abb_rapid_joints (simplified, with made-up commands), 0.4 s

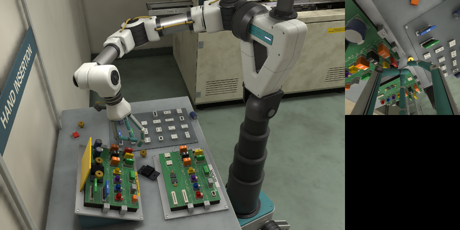R joints 75 34 -80 83 -91 94 33, 507 -83 97, -21 8 -98, -95 -27 18, 28, tips 0 16 188, 19 11 200, -19 11 199. Torso joints 429. Base. Camera 757 748 892, -35 -71 -61, -89 45 -1
MoveAbsJ [75.3,33.6,-80.3,82.6,-91.1,94.2,33.4], v10, fine, tool0;
g_MoveTo 27.9;
Set_thumb [0.0,16.5,188.2];
Set_index [19.3,11.4,199.8];
Set_middle [-19.2,11.1,199.4];
Set_torso [429.3];
Set_base [0.0,0.0,0.0];

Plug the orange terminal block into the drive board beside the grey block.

MoveAbsJ [78.7,41.5,-80.1,78.2,-96.7,91.9,5.3], v300, fine, tool0;
g_MoveTo 27.6;
Set_thumb [0.0,16.4,188.4];
Set_index [19.5,11.4,199.8];
Set_base [0.0,-0.1,0.0];
